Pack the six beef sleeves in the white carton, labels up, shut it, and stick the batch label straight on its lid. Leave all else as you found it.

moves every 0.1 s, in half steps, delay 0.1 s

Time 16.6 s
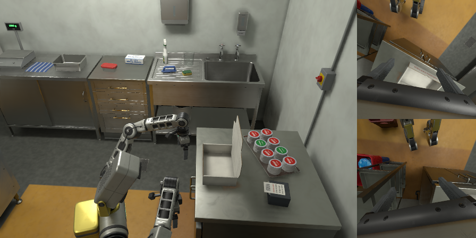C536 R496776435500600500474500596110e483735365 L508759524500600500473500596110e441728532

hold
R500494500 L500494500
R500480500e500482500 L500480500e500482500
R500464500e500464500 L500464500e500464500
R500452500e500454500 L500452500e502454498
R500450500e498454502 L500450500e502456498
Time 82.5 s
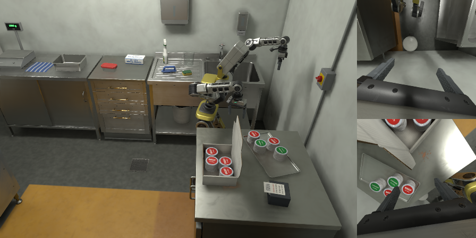C536 R605770622505600496417506555090e537728641 L705743764500600500529500596110e652711807

R617574498514494502500
R618574490514498498500
R617574484511498495500
R616572480509498493500
R618570475507500493500
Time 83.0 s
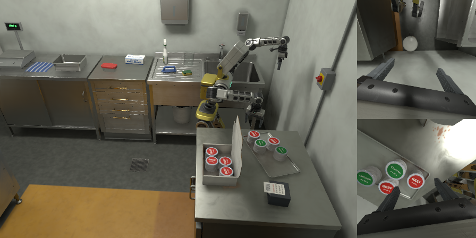C536 R635788621502600507414498551090e566729628 L705743764500600500529500596110e652711807

R618566473507500493500
R617564471505500493500
R605558473505502493500
R582544478503502494500
R550528484
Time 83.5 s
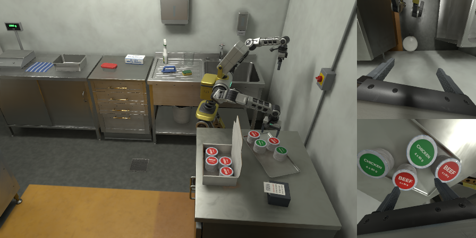C536 R664804615506599513414498551090e595734628 L705743764500600500529500596110e652711807

R523512491
R505504495
hold
hold
hold
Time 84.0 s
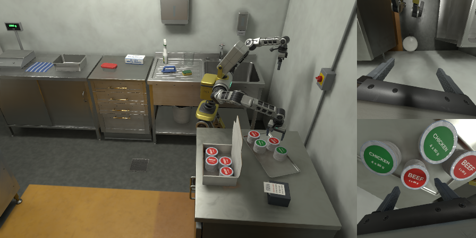C536 R669806613508599513414500551090e598735628 L705743764500600500529500596110e652711807

R502528500500500500506
R506554499
R504564500
R502554500
R500532500
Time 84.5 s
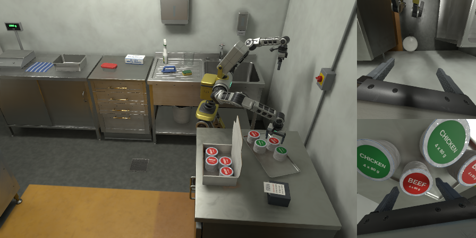C536 R670816613508599513414500551096e601739627 L705743764500600500529500596110e652711807

R500512500
hold
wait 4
R500500502
hold
hold
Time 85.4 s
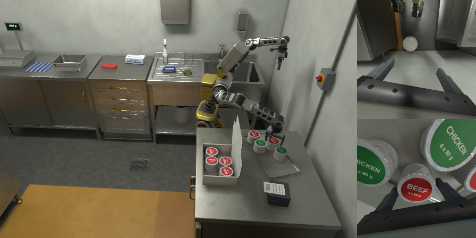C536 R670819614508599513414500552096e601739627 L705743764500600500529500596110e652711807

hold
R500500500500500500484
hold
hold
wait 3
R500486500
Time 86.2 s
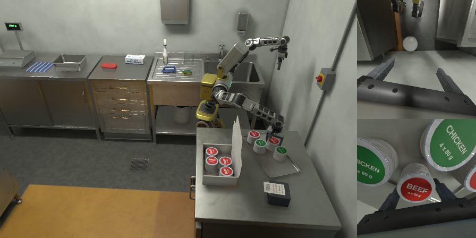C536 R670819614508599513414500552082e601739627 L705743764500600500529500596110e652711807

R500464500
R500436502e484480504
R498412502
R487404510
R469406526500500498500
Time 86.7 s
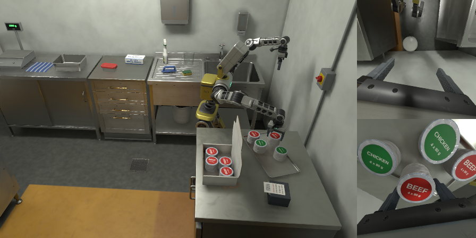C536 R669802614508599513414500552083e597733629 L705743764500600500529500596110e652711807

R441416544502502498500
R414424555502504498500
R395438561e373488498
R385452563500502498500e368512494
R386464554502504498500e374536491
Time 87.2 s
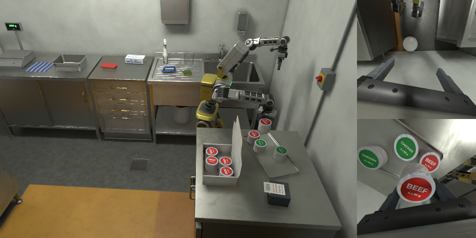C536 R649785627510599513415502553083e575727629 L705743764500600500529500596110e652711807

R393474543502504500500e390548493
R400480537502504500500e404542506
R401484532500504502500e404510536
R395486527500506502500e399484565
R385490518502508504500e392492576
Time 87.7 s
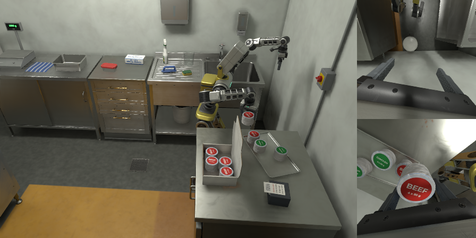C536 R618779638512598513418502557083e540734635 L705743764500600500529500596110e652711807

R372494506502512504500e389512584
R362502491500514504500e392536588
R363508471501516506500e404558574
R375518447501516506500e433554561
R399528416500516504500e462536537
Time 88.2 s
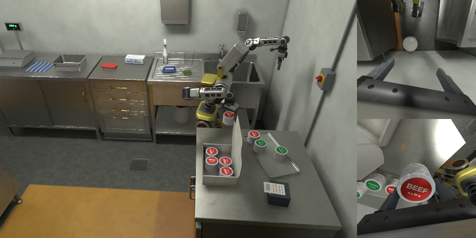C536 R585781633511599513426500567083e515744654 L705743764500600500529500596110e652711807

R426534392498514502500e489520505
R460538374498510502500e514512466
R490542366498508502500e537496443
R511544364498506502500
R523540372496506502500
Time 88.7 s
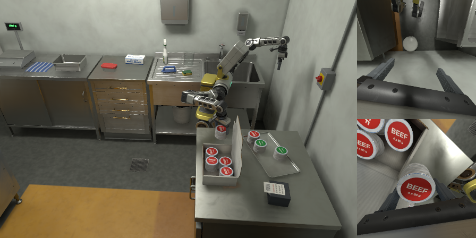C536 R576791601512599512432499574083e520747646 L705743764500600500529500596110e652711807

R523532396
R519520427498502500500
R509508463
hold
hold
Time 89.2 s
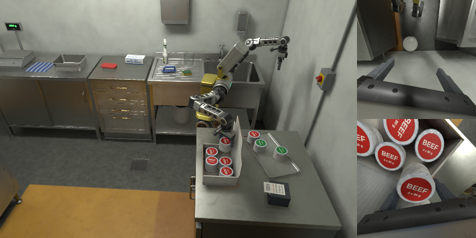C536 R580796585512599511434500575083e529749635 L705743764500600500529500596110e652711807

hold
R502522498
R502546498
R501562496
R498564496
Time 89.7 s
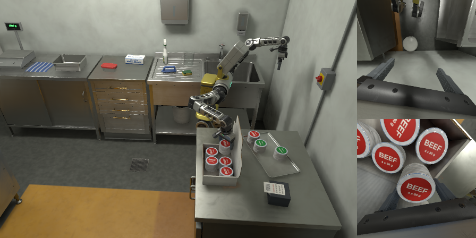C536 R580805584512599511434500575083e529750635 L705743764500600500529500596110e652711807

R496560497e498516496
R495552495
R498544496
R500536500
R500520502
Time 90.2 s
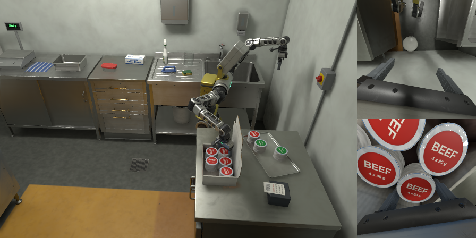C536 R580819584512599510434500575083e529753634 L705743764500600500529500596110e652711807

hold
hold
hold
R500502500500500500507
hold
R500500500
